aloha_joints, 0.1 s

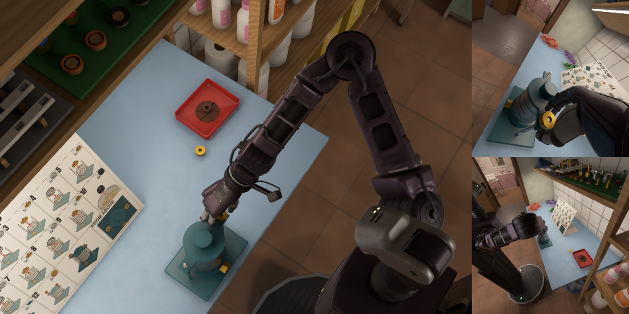R joints 122 31 -134 127 77 -19 30, 394 -5 171, 0 -1 -100, 34 94 -1, 32, tips 14 17 105, 20 62 105, 5 61 106, -9 35 48, -19 35 43. Torso joints 680. Base. Camera 160 277 1305, 24 -33 -91, -81 -59 1
[2.131, 0.542, -2.346, 2.211, 1.348, -0.336, 0.531, 0.39, 0.014, 0.017, 0.105, 0.020, 0.062, 0.105, 0.005, 0.061, 0.106, -0.009, 0.035, 0.048, -0.019, 0.035, 0.043, 0.680, 0.000, 0.000, 0.000]

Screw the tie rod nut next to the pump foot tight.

[2.045, 0.592, -2.256, 2.129, 1.813, -0.398, -0.140, 0.40, 0.013, 0.017, 0.105, 0.020, 0.061, 0.105, 0.005, 0.061, 0.106, -0.009, 0.034, 0.052, -0.018, 0.034, 0.046, 0.681, 0.000, 0.000, 0.000]
